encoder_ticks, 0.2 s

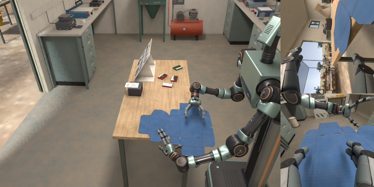R joints -4 5 107 68 -92 15, 406 -48 869, 5 89 -45, 100 -6 -2, 100, tips 0 -59 147, 12 58 148, -12 58 148. L joints 23 15 50 110 -67 -106, 643 185 861, 56 -83 -1, -1 1 -100, 126, tips 0 75 145, 12 -74 147, -12 -74 147. Torso joints 702. Base. Camera 619 1271 1955, 11 -82 -56, -99 -10 -4
2007,2100,3267,2821,999,2219,100,0,-59,147,12,58,148,-12,58,148,2311,2218,2619,3305,1291,837,126,0,75,145,12,-74,147,-12,-74,147,702,0,0,2048

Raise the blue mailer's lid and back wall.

1961,2079,3237,2902,1033,2286,110,0,-64,145,12,63,147,-12,63,147,2332,2197,2582,3303,1294,807,126,0,74,146,12,-74,147,-12,-74,147,702,0,0,2048
